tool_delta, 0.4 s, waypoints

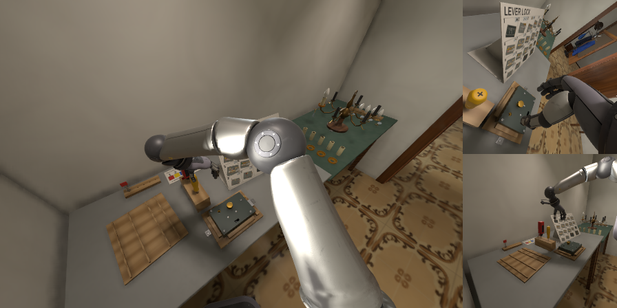R -99 434 351, 1 100 -1, 90 -1 43, 58, tips 13 4 105, 17 74 105, 4 75 105, -10 75 102. Base. Camera 1512, 0 68 73, 100 0 0

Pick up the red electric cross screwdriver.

R543484496499500430501t500500500i500500500m500501500r500500500 B500500500
